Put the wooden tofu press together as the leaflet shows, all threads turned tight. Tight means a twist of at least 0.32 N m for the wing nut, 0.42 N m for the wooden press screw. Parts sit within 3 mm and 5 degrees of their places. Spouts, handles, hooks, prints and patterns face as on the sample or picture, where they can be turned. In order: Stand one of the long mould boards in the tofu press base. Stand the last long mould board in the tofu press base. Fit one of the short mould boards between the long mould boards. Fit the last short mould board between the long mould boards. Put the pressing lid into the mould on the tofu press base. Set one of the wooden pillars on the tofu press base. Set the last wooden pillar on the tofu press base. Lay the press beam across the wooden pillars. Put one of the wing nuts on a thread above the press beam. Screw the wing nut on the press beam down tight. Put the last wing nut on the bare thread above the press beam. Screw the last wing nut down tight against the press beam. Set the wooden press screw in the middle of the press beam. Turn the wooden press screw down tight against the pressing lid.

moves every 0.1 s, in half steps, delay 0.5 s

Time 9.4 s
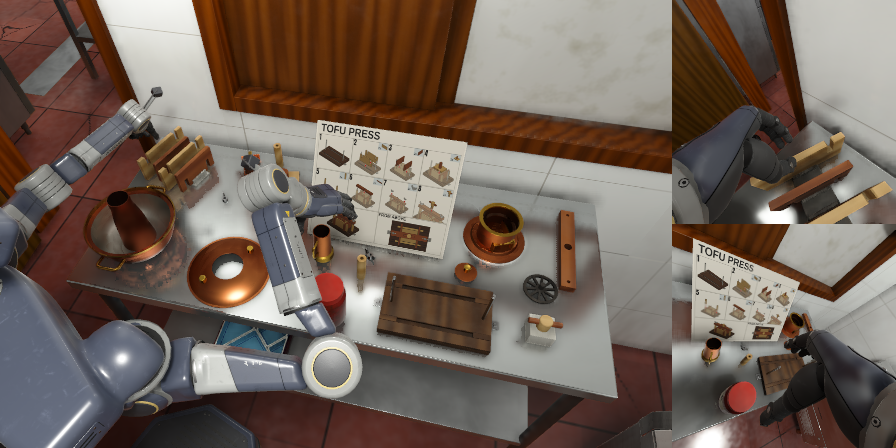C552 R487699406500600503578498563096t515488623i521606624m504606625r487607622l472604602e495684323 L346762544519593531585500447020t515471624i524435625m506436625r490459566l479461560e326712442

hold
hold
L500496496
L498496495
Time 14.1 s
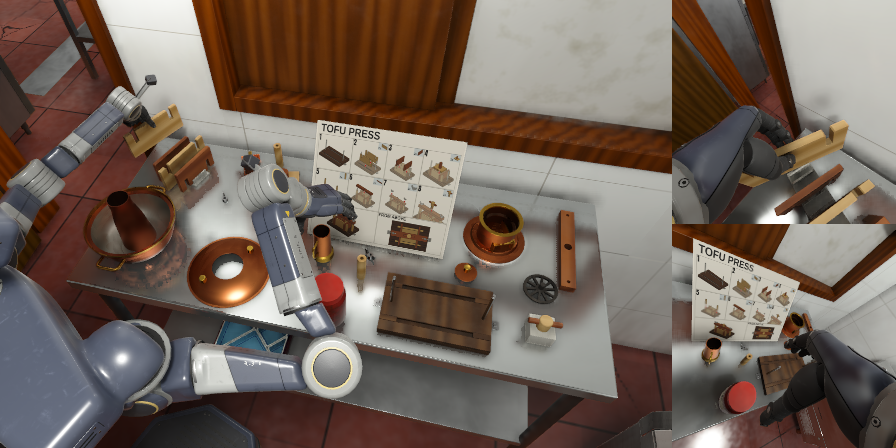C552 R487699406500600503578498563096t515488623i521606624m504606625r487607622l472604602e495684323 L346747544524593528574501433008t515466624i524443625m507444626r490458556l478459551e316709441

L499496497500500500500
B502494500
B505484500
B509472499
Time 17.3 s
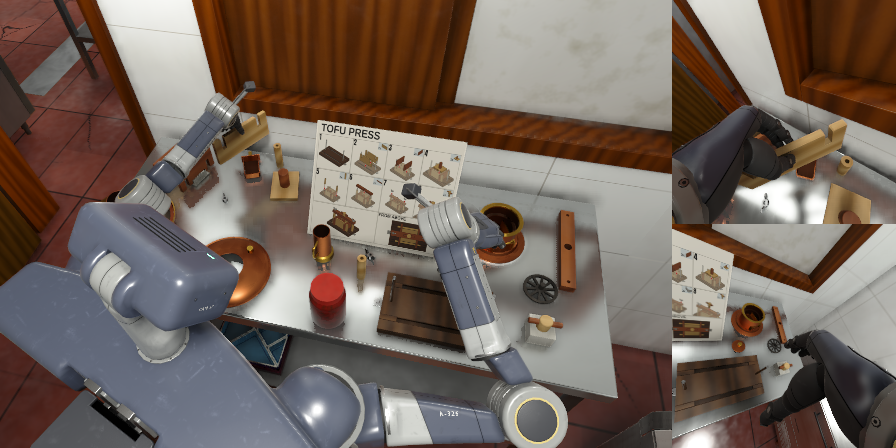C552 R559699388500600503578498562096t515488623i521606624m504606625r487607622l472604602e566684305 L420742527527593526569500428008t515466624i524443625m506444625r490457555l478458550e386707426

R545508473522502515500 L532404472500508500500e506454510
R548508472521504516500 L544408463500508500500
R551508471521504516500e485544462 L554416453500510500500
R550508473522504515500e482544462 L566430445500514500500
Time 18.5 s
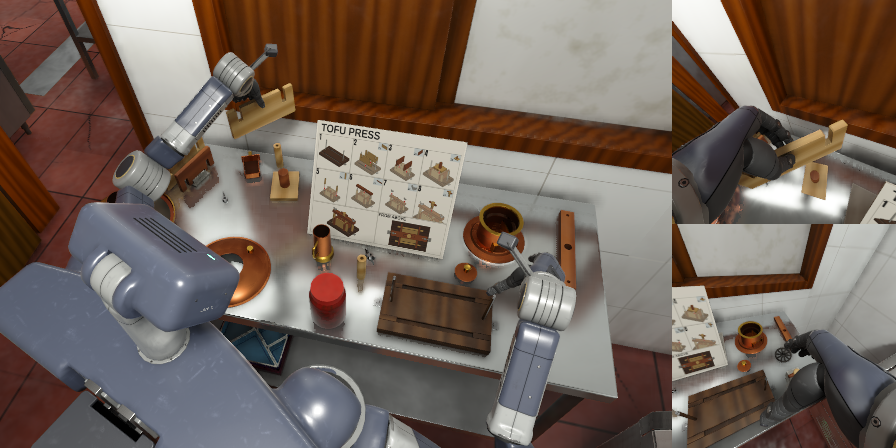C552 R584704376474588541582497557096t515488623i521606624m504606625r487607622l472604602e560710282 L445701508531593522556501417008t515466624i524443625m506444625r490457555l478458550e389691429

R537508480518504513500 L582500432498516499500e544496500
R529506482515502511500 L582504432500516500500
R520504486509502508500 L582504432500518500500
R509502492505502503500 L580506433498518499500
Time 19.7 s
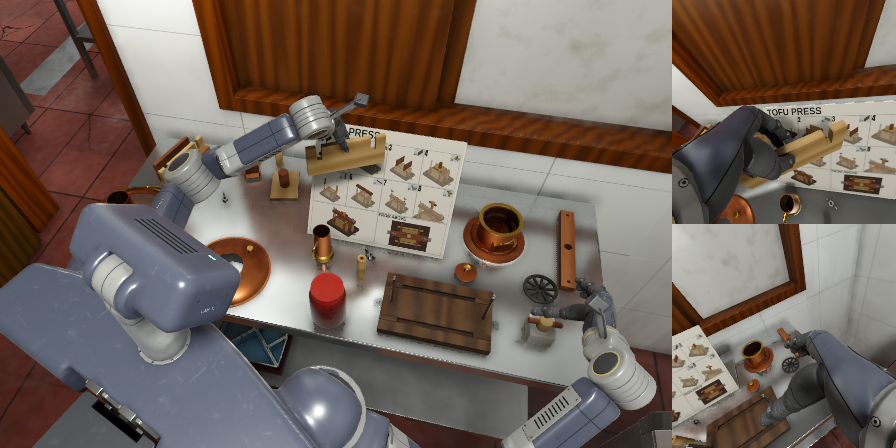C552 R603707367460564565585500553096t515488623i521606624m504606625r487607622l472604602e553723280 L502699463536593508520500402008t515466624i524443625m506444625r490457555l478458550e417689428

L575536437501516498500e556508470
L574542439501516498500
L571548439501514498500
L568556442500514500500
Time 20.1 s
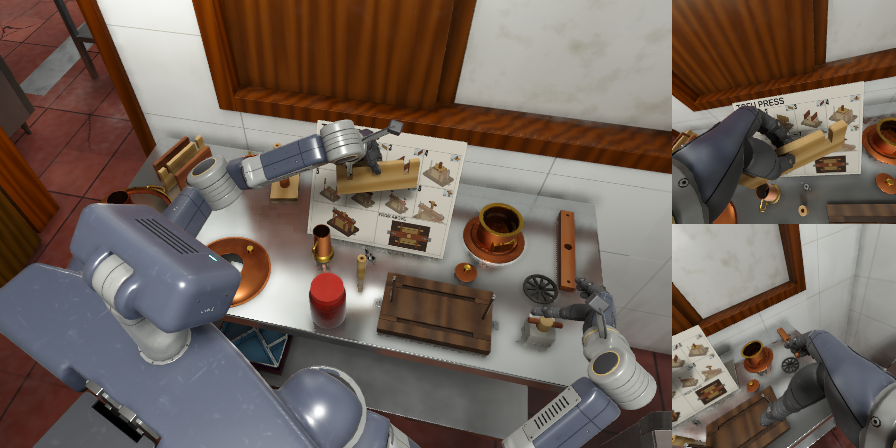C552 R603707367460564565585500553096t515488623i521606624m504606625r487607622l472604602e553723280 L520704448537593503507500400008t515466624i524443625m506444625r490457555l478458550e430690424

L563562446500514500500
L557572452499512497500e539522464
L551580458499512497500
L542588462500510500500
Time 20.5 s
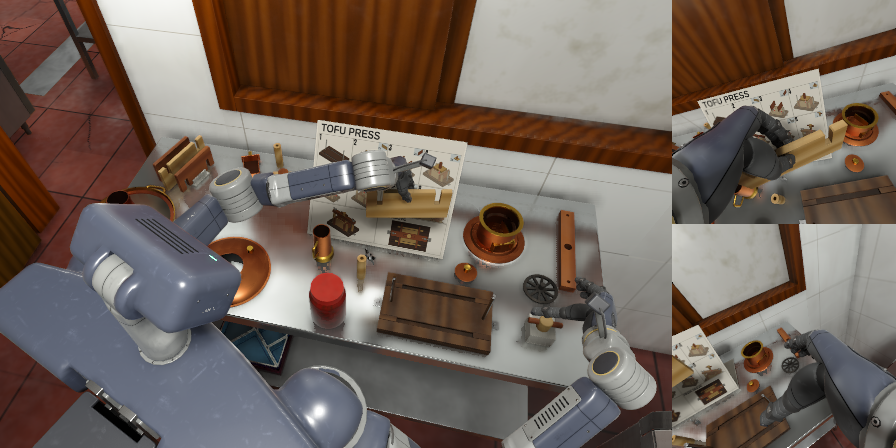C552 R603707367460564565585500553096t515488623i521606624m504606625r487607622l472604602e553723280 L538712435537593498495500400008t515466624i524443625m506444625r490457555l478458550e442692418

L535594467500508500500
L525598475501506498500
L519600483501504498500e513534468
L511594488e512528470
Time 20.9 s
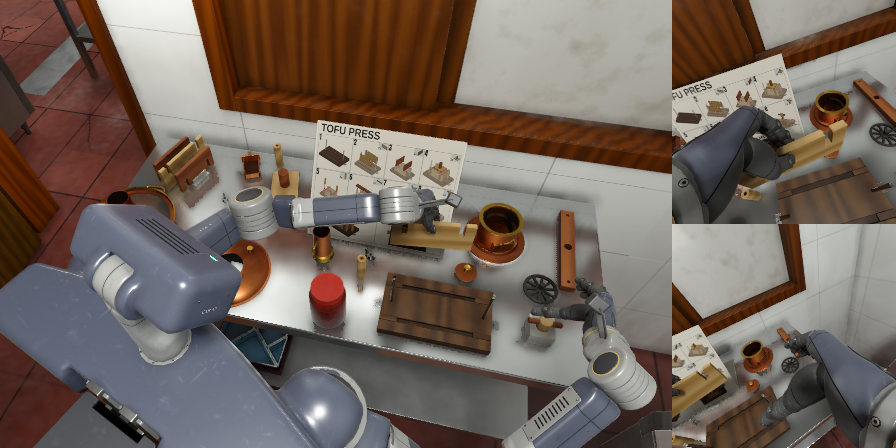C552 R603707367460564565585500553096t515488623i521606624m504606625r487607622l472604602e553723280 L553728423537593494485500401008t515466624i524443625m506444625r490457555l478458550e452697410

L504582493
L498564496
L497546498
L497522498
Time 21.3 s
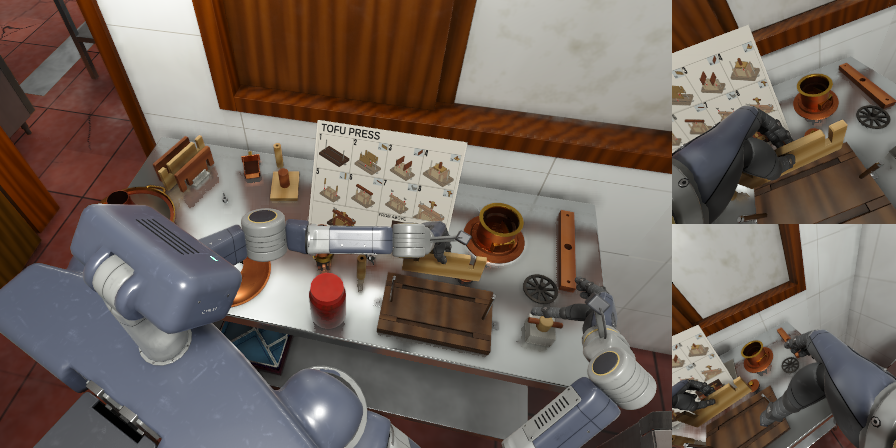C552 R603707367460564565585500553096t515488623i521606624m504606625r487607622l472604602e553723280 L561749417536593492479500402008t515466624i524443625m506444625r490457555l478458550e457705402

L497506498500502500500
Lt500489497i500504499m500509496
hold
L496496500
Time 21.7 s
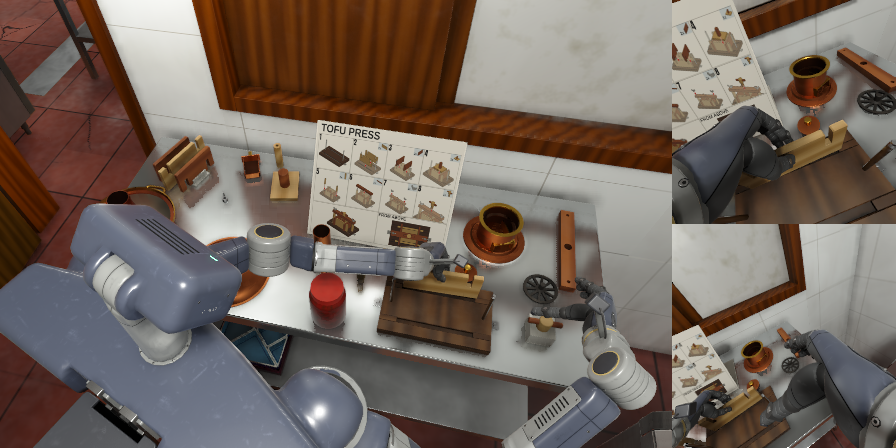C552 R603707367460564565585500553096t515488623i521606624m504606625r487607622l472604602e553723280 L562766416537593492479500402008t515466624i524443625m506444625r490457555l478458550e458712397

hold
L495496502
R492496498 L493496501
hold
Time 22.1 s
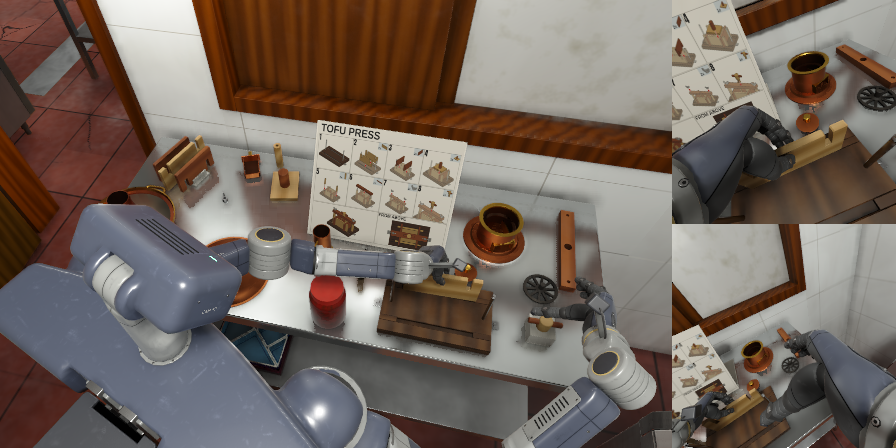C552 R603707367460564565585500553096t515488623i521606624m504606625r487607622l472604602e553723280 L562768415536593492478500402008t515467624i524443626m506444625r490457555l478458550e458713395

hold
hold
L497502501503502499500
L499506502504504498500
L497504501
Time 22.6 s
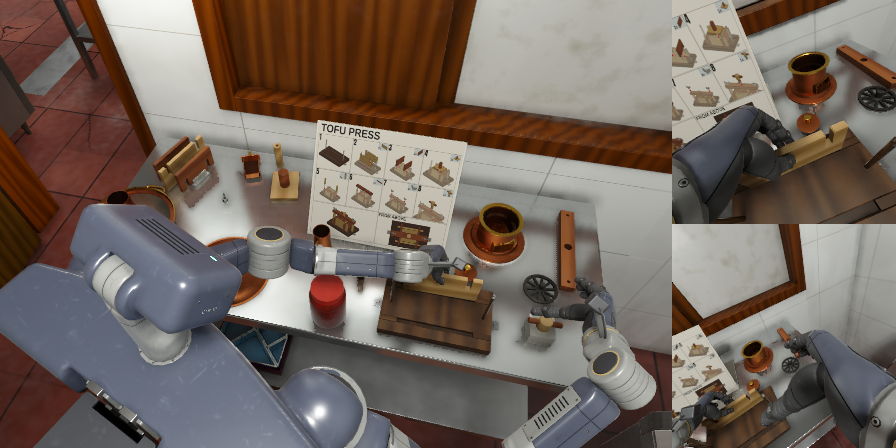C552 R603707367460564565585500553096t515488623i521606624m504606625r487607622l472604602e553723280 L562768416536593492478500402008t515467624i524444626m507445625r490457555l478458550e458713396

L495500502
hold
hold
L497500498502500501500
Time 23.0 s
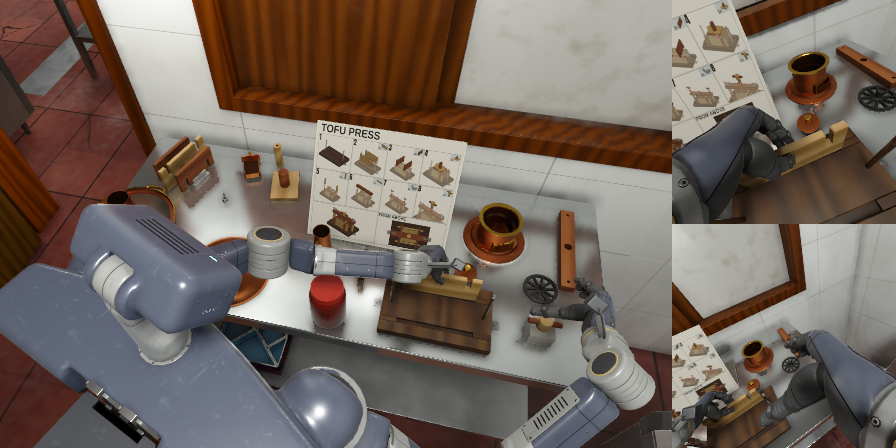C552 R603707367460564565585500553096t515488623i521606624m504606625r487607622l472604602e553723280 L562769416537593492477501403008t515467624i524444626m507445625r490457555l478458550e458713396

L497502498
L497504498
L496508500
L496510500
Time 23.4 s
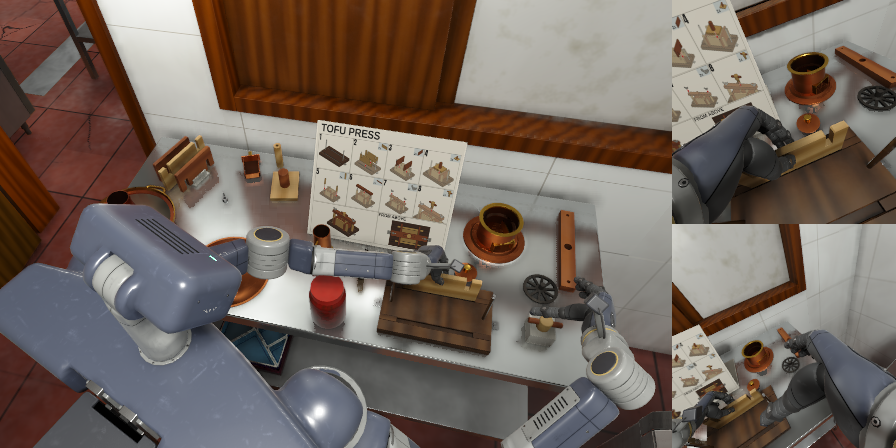C552 R603707367460564565585500553096t515488623i521606624m504606625r487607622l472604602e553723280 L562769416537593493477502403008t515467624i524444626m507445625r490457555l478458550e457714396

L497510498
L497506498
hold
hold
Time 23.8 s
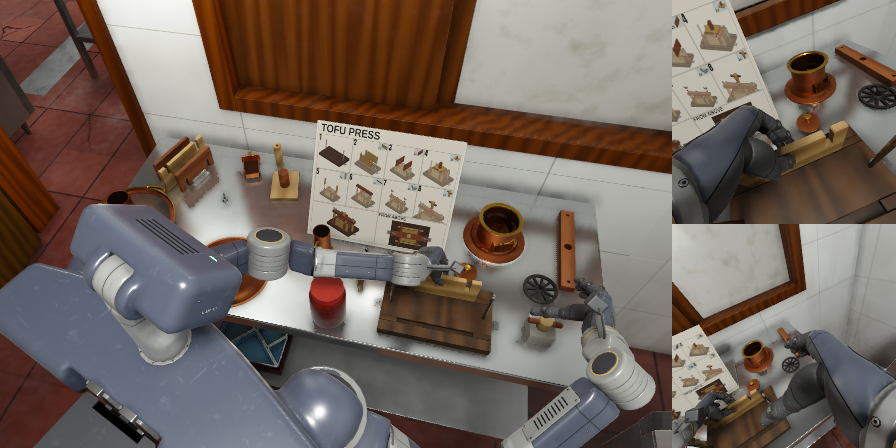C552 R603707367460564565585500553096t515488623i521606624m504606625r487607622l472604602e553723280 L562770416537593493477502403008t515467624i524444626m507445625r490457555l478458550e458714396

L496502500t500494499i499501500m499504498
Lt499500500i499500500m500501500
Lt500502500i500499500m500499500
Lt500503500i501497500m500497500
Lt500503500i501496500m500496500
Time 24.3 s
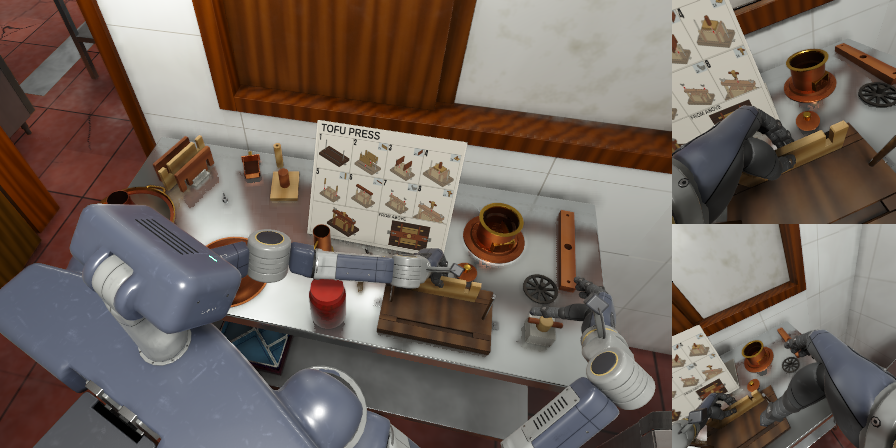C552 R603707366460564565585500553096t515488623i521606624m504606625r487607622l472604602e553723280 L562772416537593493477502403008t515467625i524443626m507444625r490457555l478458550e458715395

Lt500504500i500493500m500492500r500501502l500501501
L497496498t500501500r500502506l501502505
Lm500496500r500501505l500502504
Lr500501503l501502505
Lr500501505l501501504
Ll501500504
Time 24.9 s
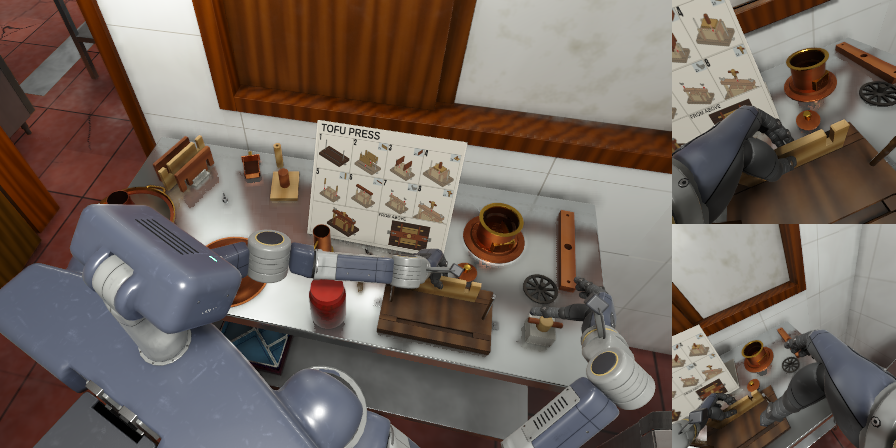C552 R603707367460564565585500553096t515488623i521606624m504606625r487607622l472604602e553723280 L562773416537593493477502403014t515470625i525440626m507441626r490457555l478458550e458715395

Lr500499503l500500502
L496490500r500500502l500500501
L496478500r500500501l500500501
L496470500
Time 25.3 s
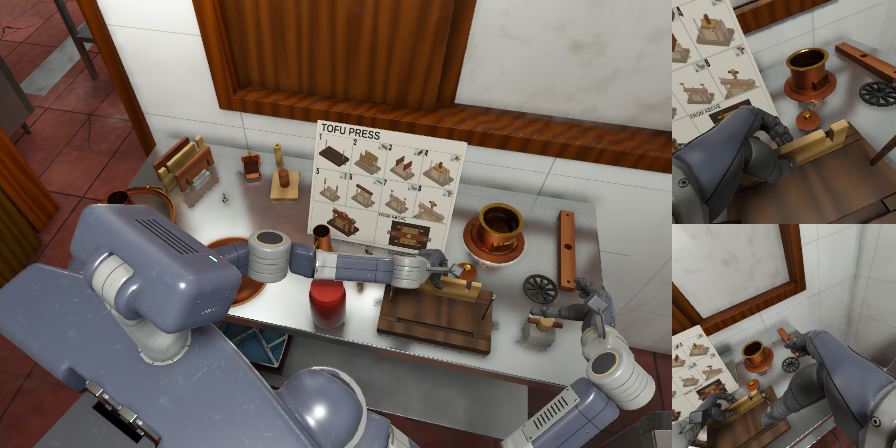C552 R603707367460564565585500553096t515488623i521606624m504606625r487607622l472604602e553723280 L562773416537593493477502403021t515472625i524435626m507435626r490459561l478460555e458715395

L497470498
L497476498
hold
hold
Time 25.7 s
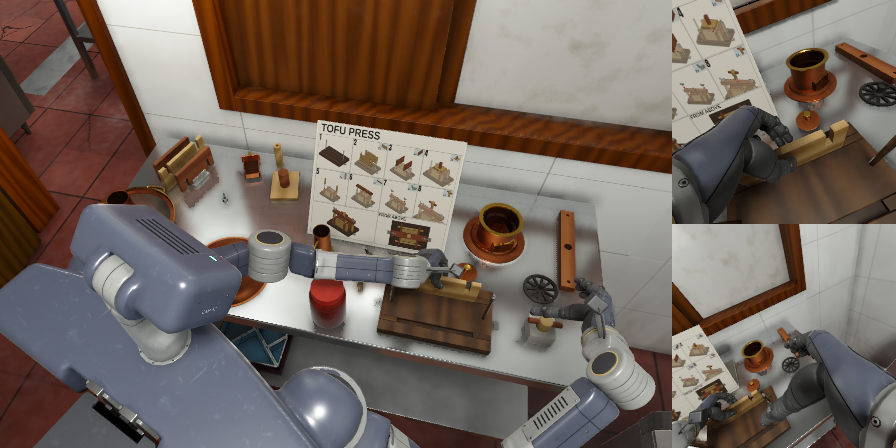C552 R603707367460564565585500553096t515488623i521606624m504606625r487607622l472604602e553723280 L562771416537593493477502403021t515471625i524435626m507435626r490460566l478461559e458714395

L496498500
hold
L496492500500498500500
L497482498500494500500
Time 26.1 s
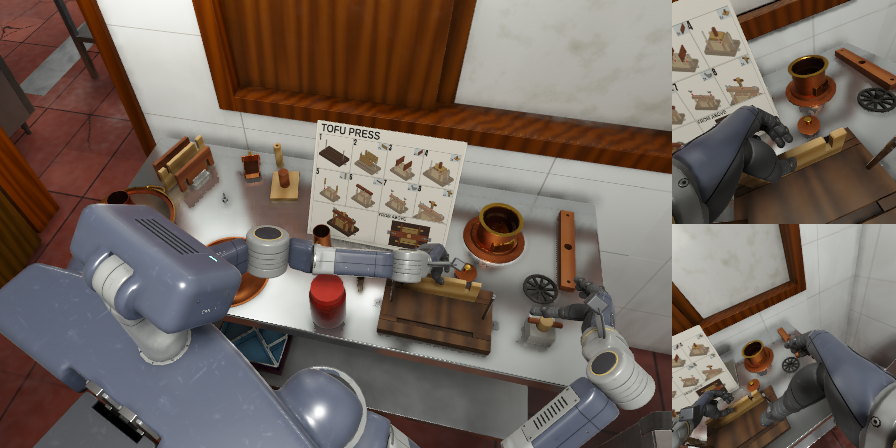C552 R603707367460564565585500553096t515488623i521606624m504606625r487607622l472604602e553723280 L562767416537593493477502403021t515471625i524435626m507435626r490460566l478461560e457713397

L498464496500490500500
L498446496500484500500e518468492
L497430498500476500500e523458488
L497418498500472500500e530452480
L495416497500472500500
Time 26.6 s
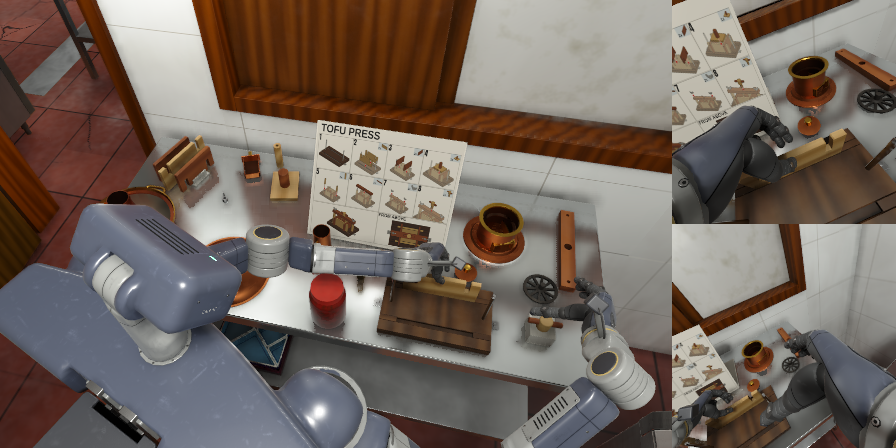C552 R603707367460564565585500553096t515488623i521606624m504606625r487607622l472604602e553723280 L562765416537593494478502403021t515471625i524435626m507435626r490460566l478461560e458712397

L496422495500474500500
L497440498500480500500
L497458498500486500500
L496476500500492500500
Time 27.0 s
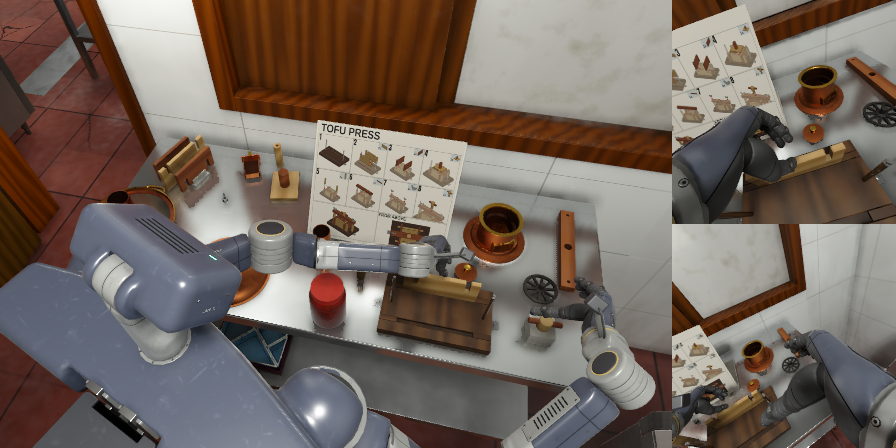C552 R603707367460564565585500553096t515488623i521606624m504606625r487607622l472604602e553723280 L562755416537593498489502401021t515471625i524435626m507435626r490460566l478461560e461707396

hold
hold
hold
L495498497
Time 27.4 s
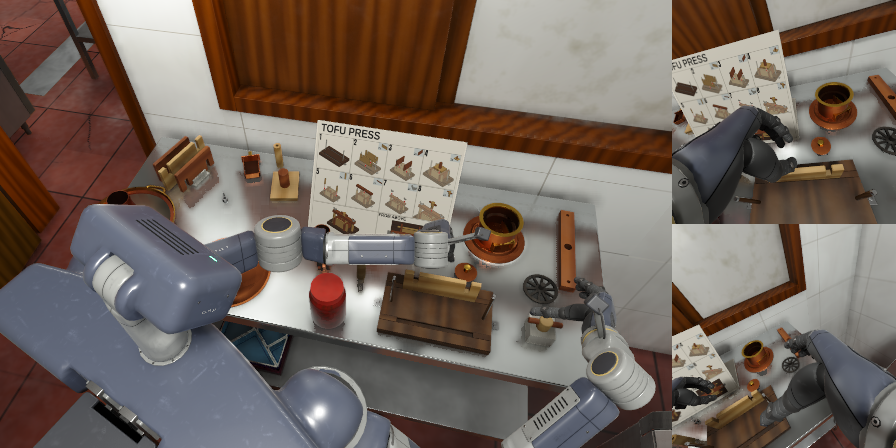C552 R603707366460564565585500553096t515488623i521606624m504606625r487607622l472604602e553723280 L562739416537593505508502400021t515471625i524435626m507435626r490460566l478461560e466698391

hold
R497506498e502502497 L496508500e503504495
R497522498e502518497 L496522500e504520493
R498538499e502536501 L496538500e504536493
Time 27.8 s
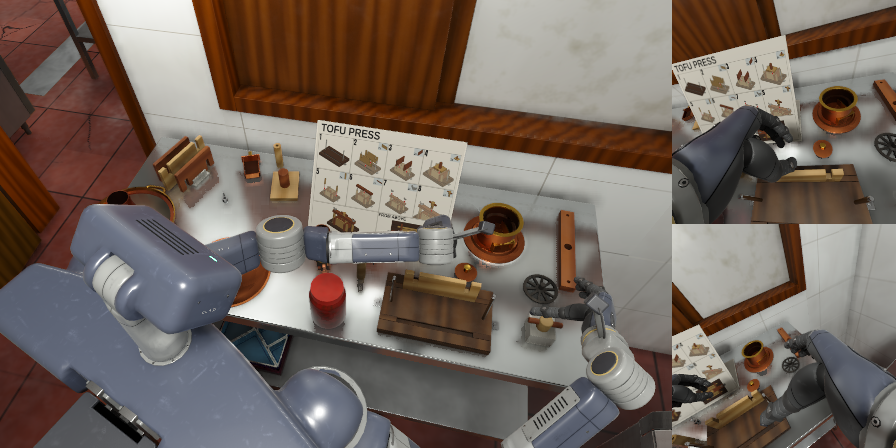C552 R603707367460564565585500553096t515488623i521606624m504606625r487607622l472604602e553723280 L562736416537593506512502401021t515471625i524435626m507435626r490460566l478461560e467696389

R497548501e500546504 L496548500e503544495
R497548501e498546503 L496548500e503544495
R496540500e501540503 L497540498e503540495
R495536497e502538501 L495536497e503538495
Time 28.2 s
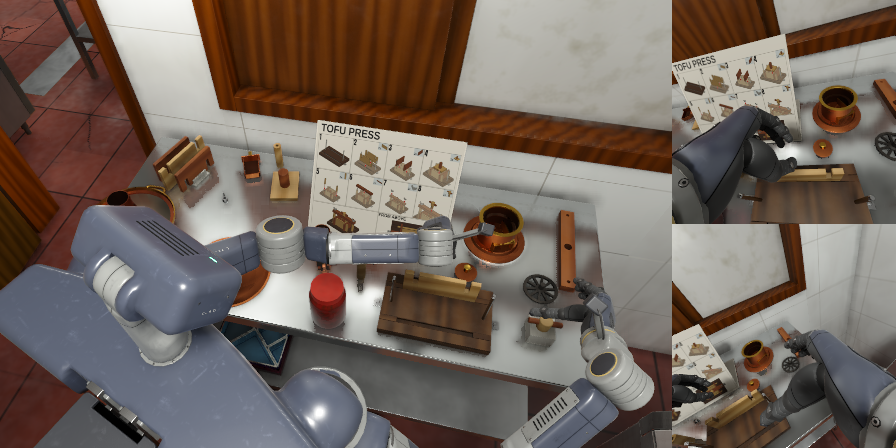C552 R603709366460564565585500553096t515488623i521606624m504606625r487607622l472604602e553723279 L562738416537593506512502401021t515471625i524435626m507435626r490460566l478461560e467696389

R495534497e502538501 L495536497e503538495
R497536498e503538502 L496536500e503538495
R497530501e505534503 L496530500e503536495
R497516501e507520504 L496516500e503522495
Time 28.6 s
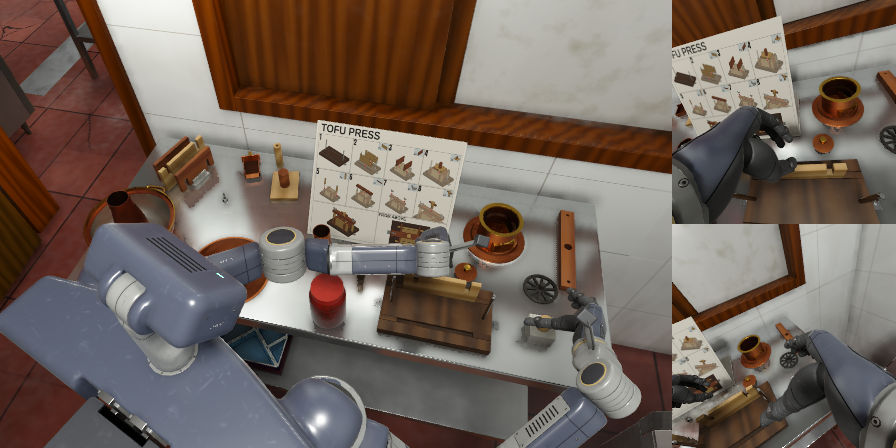C552 R603719367460564565585500553096t515488623i521606624m504606625r487607622l472604602e552732279 L562748416537593506512502401021t515471625i524435626m507435626r490460566l478461560e467705389

L496502500
hold
hold
hold
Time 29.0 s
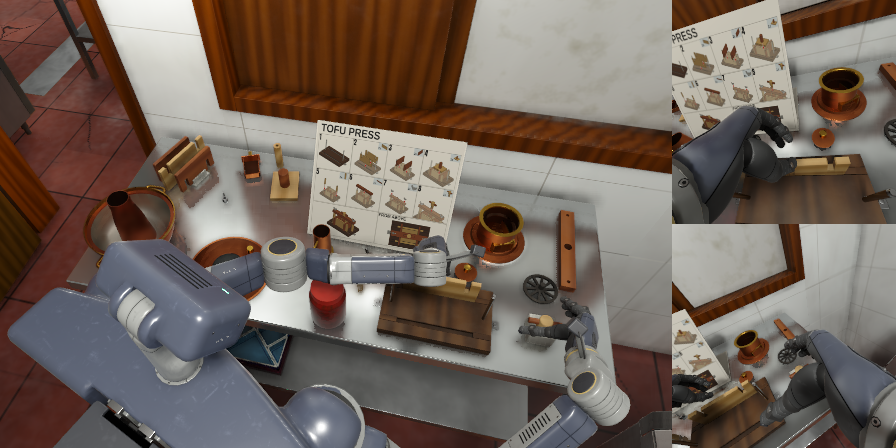C552 R603728367460564565585500553096t515488623i521606624m504606625r487607622l472604602e552743279 L562757416537593506512502401021t515471625i524435626m507435626r490460566l478461560e467716389

L475500511500496500500
L455500523500494500500
L446500531500494500500
L443500532500494500500
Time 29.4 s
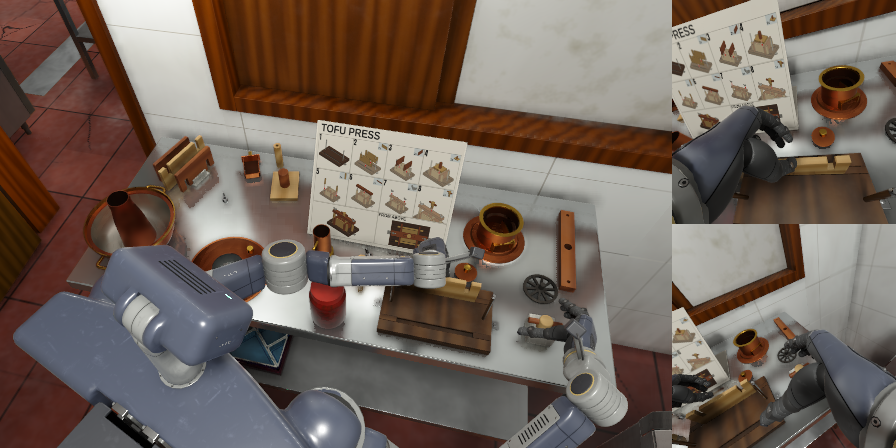C552 R603729367460564565585500553096t515488623i521606624m504606625r487607622l472604602e553744279 L562758416537593506512502401021t515471625i524435626m507435626r490460566l478461560e467717389

L433502538500492500500
L420502544500488500500e444518558
L410502550500488500500e436516560
L405500554500488500500e430520555
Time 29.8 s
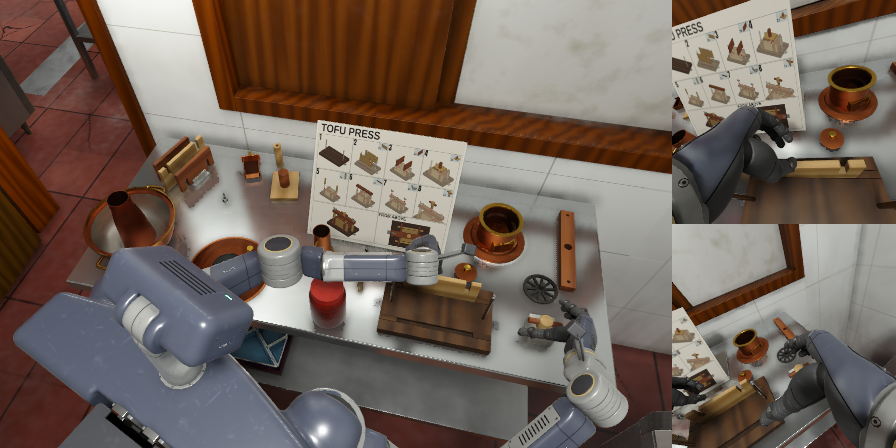C552 R603729366460564565585500553096t515488623i521606624m504606625r487607622l472604602e553744279 L556758419537593507514502401021t515471625i524435626m507435626r490460566l478461560e464719395

L401500557500486500500e427520548
L402502555499486502500e429518540
L405502554499488502500e427518535
L405502554500488500500e425518531
